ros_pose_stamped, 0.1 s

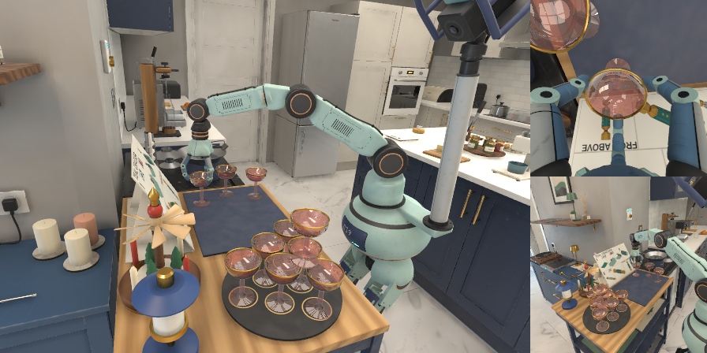R 594 -271 124, 1 0 -100, 59 81 1, 78, tips 0 -52 147, 39 22 146, -40 22 146. Base. Camera 792 816 585, -36 -85 -38, -93 37 6
pose: {position: {x: 0.5940, y: -0.2712, z: 0.1241}, orientation: {x: 0.311, y: 0.950, z: 0.002, w: 0.004}}
gripper: {position: 0.0785}
thumb: {thumb_x: 0.0000, thumb_y: -0.0517, thumb_z: 0.1465}
index: {index_x: 0.0393, index_y: 0.0216, index_z: 0.1464}
middle: {middle_x: -0.0396, middle_y: 0.0218, middle_z: 0.1463}
base: {forward: 0.0000, left: 0.0000, turn_left: 0.000}

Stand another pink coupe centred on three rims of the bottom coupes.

pose: {position: {x: 0.5916, y: -0.2669, z: 0.1441}, orientation: {x: 0.311, y: 0.950, z: 0.002, w: 0.004}}
gripper: {position: 0.0636}
thumb: {thumb_x: 0.0000, thumb_y: -0.0445, thumb_z: 0.1459}
index: {index_x: 0.0265, index_y: 0.0152, index_z: 0.1440}
middle: {middle_x: -0.0269, middle_y: 0.0155, middle_z: 0.1439}
